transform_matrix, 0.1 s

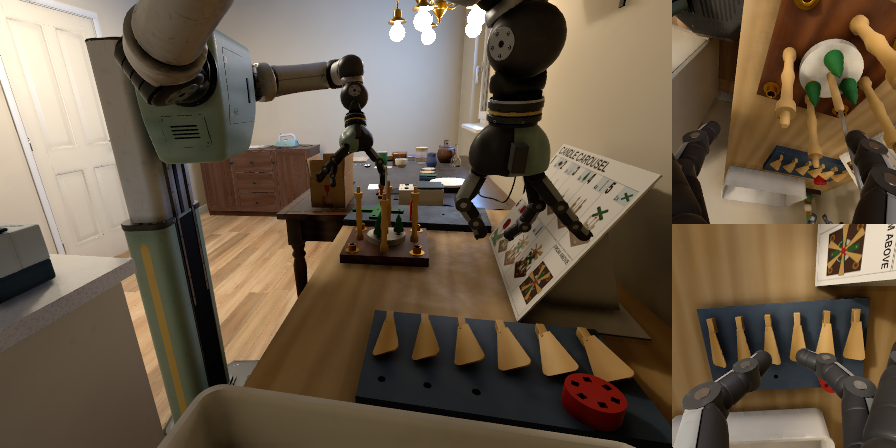R 595 -410 202, 3 15 -99, 98 -20 0, 21, tips 0 -20 145, 23 100 132, 0 19 147, -23 99 132. L 415 27 192, 0 -40 -92, 100 7 -3, 116, tips 0 68 145, 23 -103 129, 0 -66 147, -23 -103 129. Base. Camera 389 -868 371, -4 95 -32, 100 3 -5
right matrix: 0.195 0.981 0.026 0.595 0.969 -0.196 0.147 -0.410 0.149 -0.003 -0.989 0.202; gripper: 0.021; thumb: 0.000 -0.020 0.145; index: 0.023 0.100 0.132; middle: 0.000 0.019 0.147; ring: -0.023 0.099 0.132
left matrix: -0.079 0.997 0.005 0.415 0.912 0.074 -0.403 0.027 -0.402 -0.027 -0.915 0.192; gripper: 0.116; thumb: 0.000 0.068 0.145; index: 0.023 -0.103 0.129; middle: 0.000 -0.066 0.147; ring: -0.023 -0.103 0.129
base: 0.000 0.000 0.000

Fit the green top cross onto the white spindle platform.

right matrix: 0.195 0.981 0.026 0.595 0.970 -0.196 0.147 -0.411 0.149 -0.003 -0.989 0.202; thumb: 0.000 -0.021 0.145; index: 0.023 0.103 0.129; middle: 0.000 0.018 0.147; ring: -0.023 0.103 0.129
left matrix: -0.096 0.995 0.009 0.415 0.919 0.092 -0.384 0.045 -0.383 -0.029 -0.923 0.209; gripper: 0.099; thumb: 0.000 0.060 0.145; middle: 0.000 -0.055 0.147
